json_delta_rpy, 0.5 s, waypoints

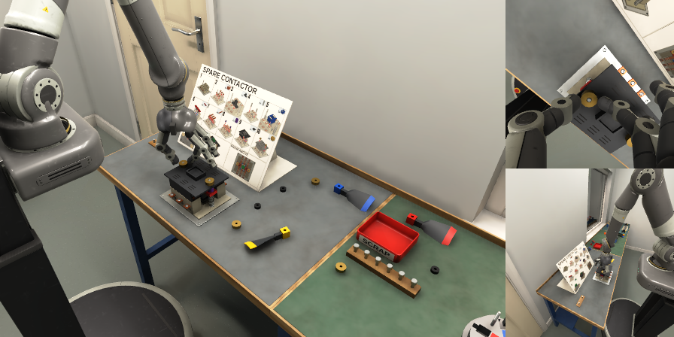R 404 2 125, 1 0 -100, 74 -67 1, 24, tips 0 -25 176, 30 94 176, 0 22 178, -30 95 177. Base. Camera -90 -890 831, 52 60 -60, 75 -66 -1

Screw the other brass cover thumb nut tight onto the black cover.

{"arm": {"position": {"x": 0.1, "y": 0.1, "z": 4.8}, "rotation": {"roll": 0.0, "pitch": 0.4, "yaw": 63.9}, "grip": 0.21, "thumb": {"thumb_x": 0.0, "thumb_y": -3.4, "thumb_z": 0.1}, "index": {"index_x": 0.0, "index_y": 25.0, "index_z": -14.9}, "middle": {"middle_x": 0.0, "middle_y": 3.6, "middle_z": 0.1}, "ring": {"ring_x": 0.0, "ring_y": 25.6, "ring_z": -16.4}}}
